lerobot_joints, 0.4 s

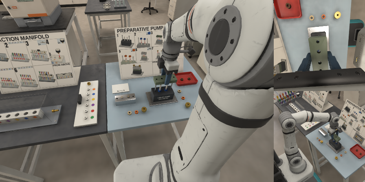R joints 9 2 117 0 61 -101, 449 -61 995, 0 -1 -100, -100 -4 0, 44. Torso joints 393. Camera 2 139 1423, 67 -9 -74, -14 -99 0
{"j1.pos": 8.7, "j2.pos": 1.9, "j3.pos": 116.7, "j4.pos": -0.4, "j5.pos": 61.4, "j6.pos": -100.7, "grip.pos": 40, "t1.pos": 393.3}

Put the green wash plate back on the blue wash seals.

{"j1.pos": 8.8, "j2.pos": 3.7, "j3.pos": 119.8, "j4.pos": -0.5, "j5.pos": 56.2, "j6.pos": -100.7, "grip.pos": 34, "t1.pos": 393.3}
